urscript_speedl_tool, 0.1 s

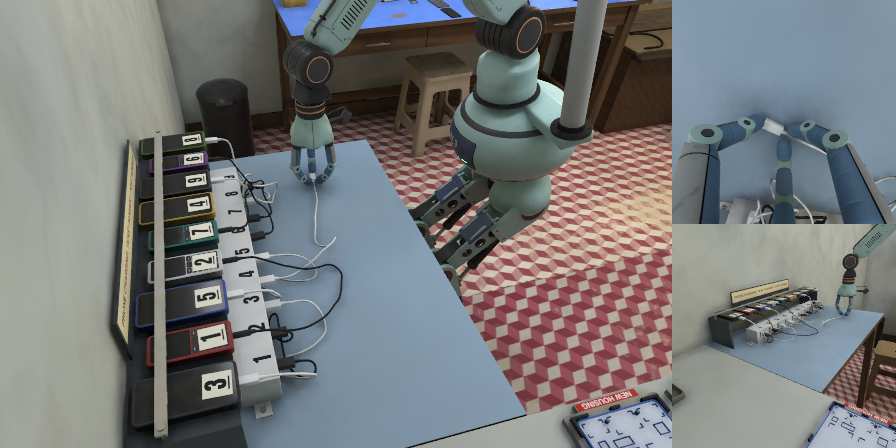R -50 653 898, 1 100 -5, 13 -5 -99, 25, tips 0 -34 146, 12 7 146, -12 7 147. Base. Camera 672, 0 66 75, 100 0 0

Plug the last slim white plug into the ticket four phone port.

speedl(in_tool([-0.002, 0.001, 0.010, 0.00, 0.00, 0.00]), a=5)
rq_move(210)
set_thumb([0.000, 0.000, 0.000])
set_index([0.000, 0.000, 0.000])
set_middle([0.000, 0.000, 0.000])
set_base([0.000, 0.000, 0.00])
